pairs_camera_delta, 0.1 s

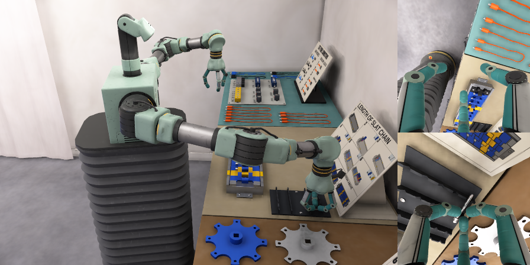R 404 262 1179, 4 89 45, -13 45 -88, 12, tips 0 -14 132, 12 7 132, -12 7 132. L 91 -240 1765, 4 89 45, 77 -31 55, 72, tips 0 44 146, 38 -22 147, -38 -22 146. Base. Camera 807, -4 -89 -45

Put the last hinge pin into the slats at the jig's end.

R: position x=+0 y=+7 z=+3 grip=+1 thumb thumb_x=+0 thumb_y=-1 thumb_z=+0 index index_x=+0 index_y=+0 index_z=+0 middle middle_x=+0 middle_y=+0 middle_z=+0 | L: position x=+0 y=+0 z=+0 grip=+1 thumb thumb_x=+0 thumb_y=+0 thumb_z=+0 index index_x=+0 index_y=+0 index_z=+0 middle middle_x=+1 middle_y=+0 middle_z=+0 | base forward=+0 left=+0 turn_left=+0.0
